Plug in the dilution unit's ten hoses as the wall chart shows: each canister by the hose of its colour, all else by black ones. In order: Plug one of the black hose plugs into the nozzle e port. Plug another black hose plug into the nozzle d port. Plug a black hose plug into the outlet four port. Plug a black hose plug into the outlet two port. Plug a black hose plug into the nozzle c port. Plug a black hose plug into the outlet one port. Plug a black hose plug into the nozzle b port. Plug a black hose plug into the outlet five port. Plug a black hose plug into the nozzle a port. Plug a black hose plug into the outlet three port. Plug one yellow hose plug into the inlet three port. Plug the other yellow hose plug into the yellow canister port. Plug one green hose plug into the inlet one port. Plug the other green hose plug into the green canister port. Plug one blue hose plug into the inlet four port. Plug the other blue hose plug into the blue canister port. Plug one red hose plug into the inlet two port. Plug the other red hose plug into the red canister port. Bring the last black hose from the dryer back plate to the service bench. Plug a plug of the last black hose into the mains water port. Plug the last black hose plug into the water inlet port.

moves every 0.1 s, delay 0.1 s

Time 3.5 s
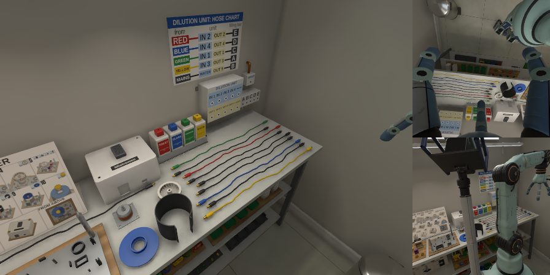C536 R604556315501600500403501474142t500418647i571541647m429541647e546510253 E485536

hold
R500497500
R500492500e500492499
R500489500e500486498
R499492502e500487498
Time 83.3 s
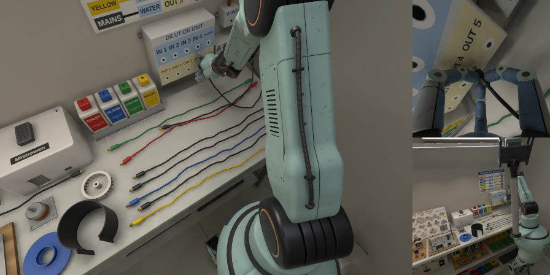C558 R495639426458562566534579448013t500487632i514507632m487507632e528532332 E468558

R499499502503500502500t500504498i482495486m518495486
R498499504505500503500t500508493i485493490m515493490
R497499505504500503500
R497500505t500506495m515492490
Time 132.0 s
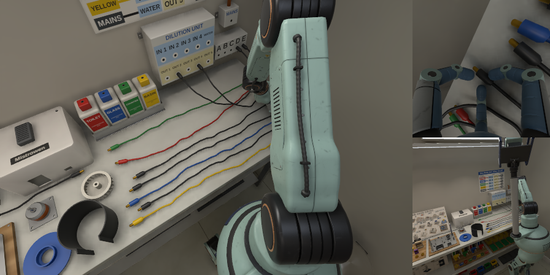C558 R574669407553579531432561460027t500479632i519511633m482511633e538545343 E468558

R500507500
hold
hold
Ri500503501
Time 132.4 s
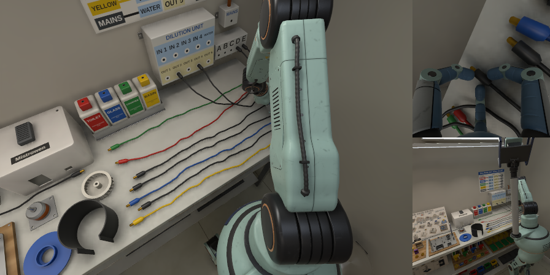C558 R574670408552579531432561460025t500479632i519508632m482508632e539546344 E468558

Rm499504502
Rt500505500i496501501m504501501
Ri496500501m504500501
R502504501t500505500
Rt500499500i495500500m505500500
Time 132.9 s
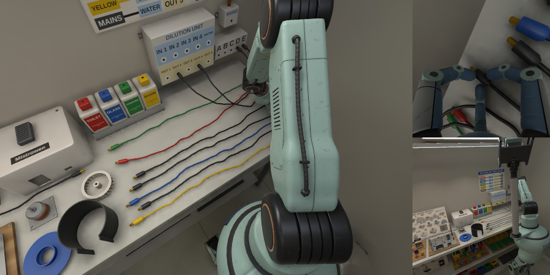C558 R574670408552579531432561460021t500482632i517508632m483507632e539546344 E468558

Ri500502500m505499500
hold
R500503501t500502499i496500498m503500498
R501500500t500505498i493499497m505499497
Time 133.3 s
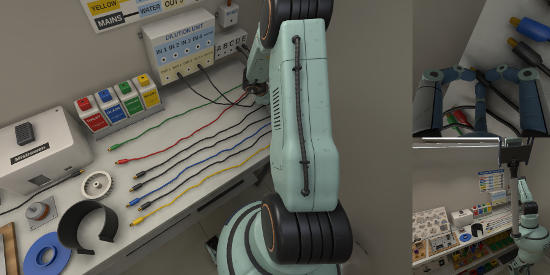C558 R574670408552579531432561460018t500481632i516507632m487506632e539546344 E468558

R501497500i492498497
R500494501t500505498m506498496
R499491500i492497496m508497496
R500488500t500504498i491496495m509497495
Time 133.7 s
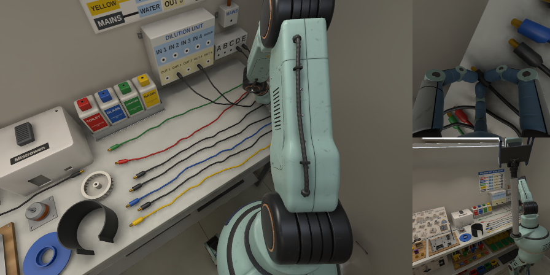C558 R574669407553579531432561460014t500486631i514507632m487506632e539545343 E468558

R500486500i490496494m510496494
R500483500t500504499
R500482500t500503499i489496494m510496493
R500489500
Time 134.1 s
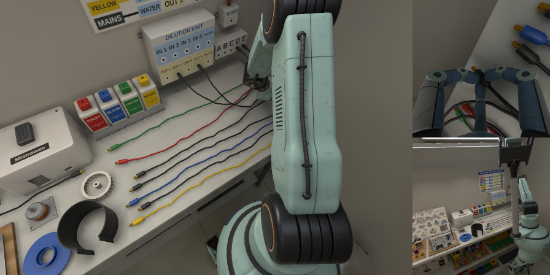C558 R574663407553579532432561460012t500488629i514506632m487505633e538540340 E468558

R500497500
Ri490496493
hold
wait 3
R497487503500491496500
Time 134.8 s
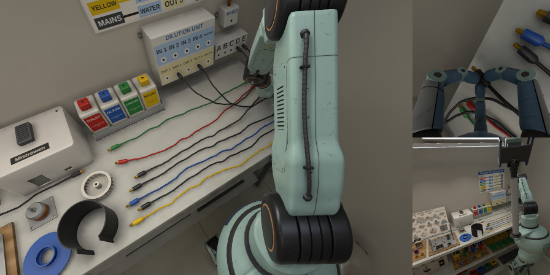C558 R574660407553579531432561460012t500488630i514506632m486505633e539539339 E468558

R493475506501482492500
R489473509501479491500
R486476513500479490500
R485478516500479490500
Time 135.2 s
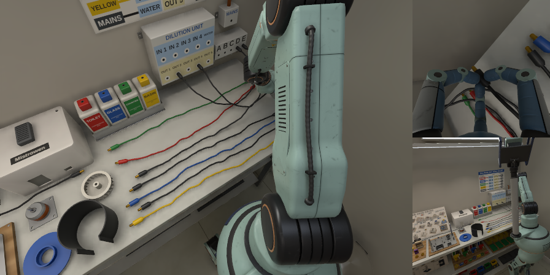C558 R571651410552574543449568447012t500488629i514506632m486505633e537533334 E468558

R484479517501478490500
R483480517501479491500
R482482517501479491500
R482483519501479490500
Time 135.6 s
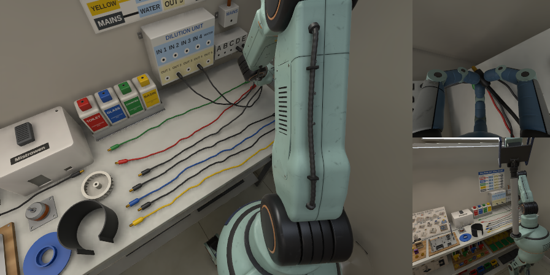C558 R564641418546566560479573435012t500488629i514506632m486505633e535529330 E468558

R481485520501478490500
R480488521501478491500
R480490521500479491500
R480493522500479491500m512498493
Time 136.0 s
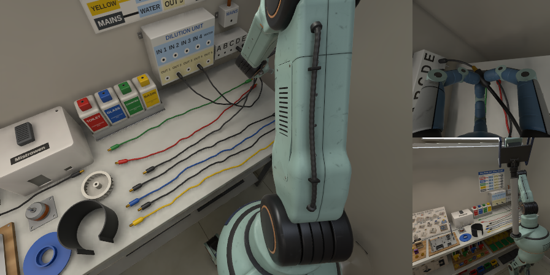C558 R555635427533559574512575435011t500489629i513506632m486505633e535528329 E468558

R480496523501478491500
R480500524501478491500
R480504524501478491500
R481508524501478491500t500501500
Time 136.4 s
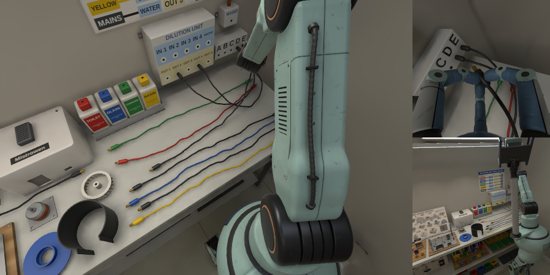C558 R544633439514555582546570446011t500489629i514506632m486505633e536532333 E468558

R483511524501479491500
R486514522501481492500i489496492
R489514518500484493500m512498492
R492513514500490496500
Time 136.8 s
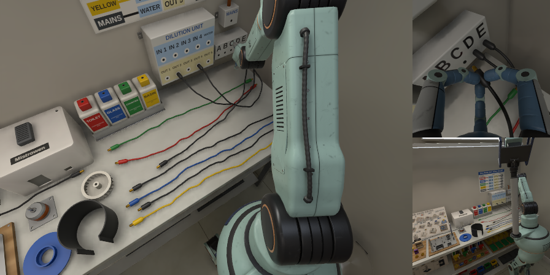C558 R537637448498553585567563461011t500489629i514506632m486505633e537538338 E468558

R494510510
R496505505
hold
hold
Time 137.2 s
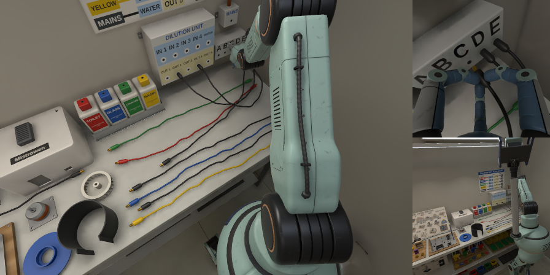C558 R534641452493554584573561467011t500489629i514506632m486505633e538543342 E468558

R500500502500498500500
R499500505499497499500
R498501505499497499500
R497501505
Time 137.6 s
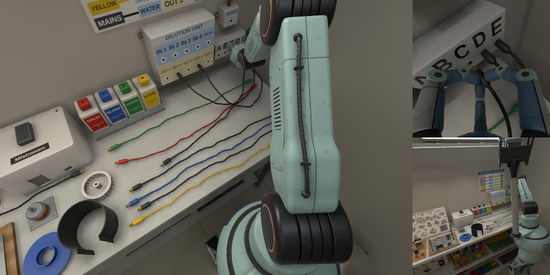C558 R533641453491554584574560469011t500489629i514506632m486505633e538543342 E468558

R497500505500498500500t500501501
R497500505
R498500504502498501500
R497499504504497502500t500501500
